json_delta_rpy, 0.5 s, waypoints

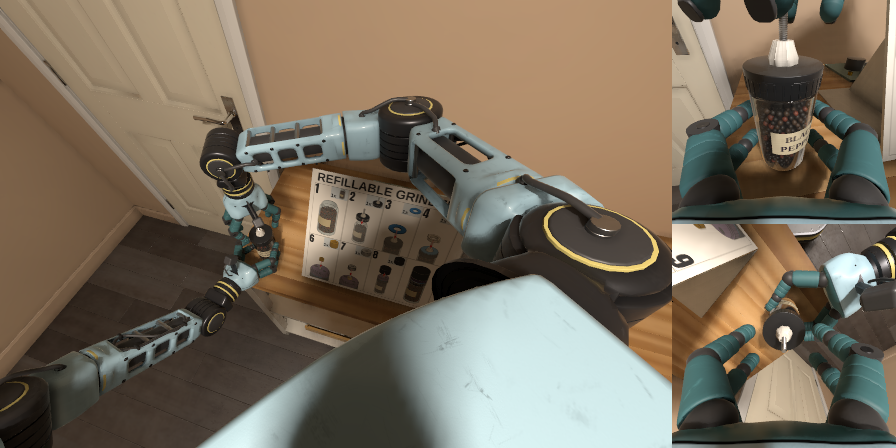R 498 -77 1029, 0 0 -100, 4 100 0, 59, tips 18 -37 131, 19 37 131, -19 37 131, -19 -37 131. L 495 -75 929, 48 -86 -17, -88 -48 0, 49, tips 19 32 131, 19 -34 131, -19 -34 131, -19 32 131. Base. Head -35 57. Camera 111 -40 1555, 45 -31 -84, -57 -82 0

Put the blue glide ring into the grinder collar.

{"right": {"position": {"x": 0.3, "y": 0.2, "z": 3.0}, "rotation": {"roll": 0.0, "pitch": 0.2, "yaw": 0.0}, "grip": 0.84, "thumb": {"thumb_x": 0.0, "thumb_y": -21.6, "thumb_z": 1.2}, "index": {"index_x": 0.0, "index_y": 23.4, "index_z": 1.1}, "middle": {"middle_x": 0.0, "middle_y": 23.5, "middle_z": 1.2}, "ring": {"ring_x": 0.0, "ring_y": -23.4, "ring_z": 1.1}}, "left": {"position": {"x": -0.6, "y": -0.1, "z": -2.4}, "rotation": {"roll": -0.2, "pitch": 0.2, "yaw": 0.0}, "grip": 0.31, "thumb": {"thumb_x": 0.0, "thumb_y": -32.0, "thumb_z": -10.2}, "index": {"index_x": 1.0, "index_y": 50.7, "index_z": -26.9}, "middle": {"middle_x": 1.0, "middle_y": 51.8, "middle_z": -26.9}, "ring": {"ring_x": 1.0, "ring_y": -49.1, "ring_z": -25.9}}, "base": {"forward": 0.1, "left": -0.1, "turn_left": 0.0}, "head": {"pan": 0.1, "tilt": -0.1}}
